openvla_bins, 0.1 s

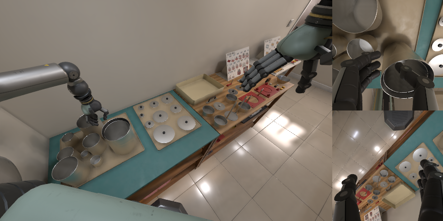R 311 -74 344, 0 68 74, -98 -14 13, 126, tips 0 -75 145, 23 74 147, 0 74 147, -23 74 147. L -391 53 703, 1 68 73, 89 -34 30, 30, tips 0 25 145, 23 -23 147, 0 -23 147, -23 -23 147. Base. Camera 802, 0 -67 -74

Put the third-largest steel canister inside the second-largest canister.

128 128 128 128 128 128 255 128 128 128 128 128 128 128 128 128 128 128 128 119 126 132 128 128 128 38 128 127 126 128 128 127 128 127 127 128 127 127 128 128 128
